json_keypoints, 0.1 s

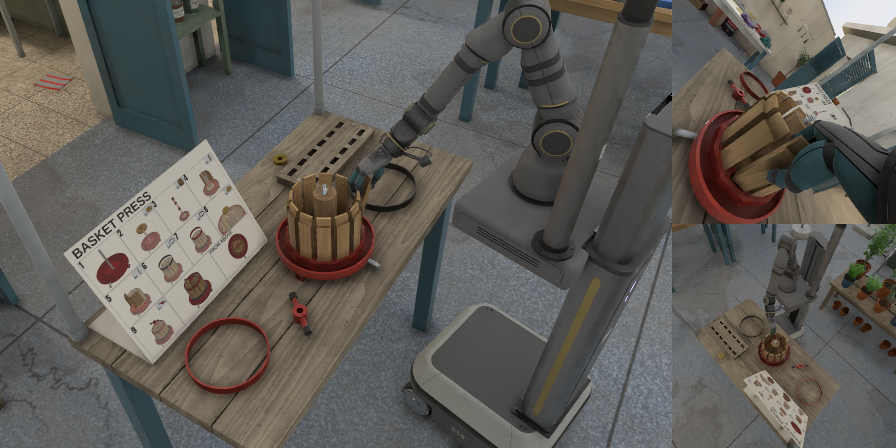R 366 288 152, 15 18 -97, 29 93 22, 10, tips 13 28 105, 17 49 106, 4 50 105. Base. Camera -333 1114 1108, 49 -52 -70, -73 -69 0
{"arm": {"points": [348.2, 266.1, 268.9, 361.8, 274.2, 149.1, 370.4, 301.9, 155.6], "thumb": [12.7, 27.5, 104.5], "index": [17.4, 49.3, 105.7], "middle": [3.9, 50.4, 105.3]}, "base": [0.0, 0.0, 0.000]}

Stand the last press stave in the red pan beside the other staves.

{"arm": {"points": [344.5, 264.5, 266.1, 359.2, 276.7, 147.2, 365.0, 295.4, 151.6], "thumb": [13.6, 32.9, 103.1], "index": [17.7, 46.1, 104.8], "middle": [3.9, 49.2, 104.8]}, "base": [0.0, -0.2, 0.000]}
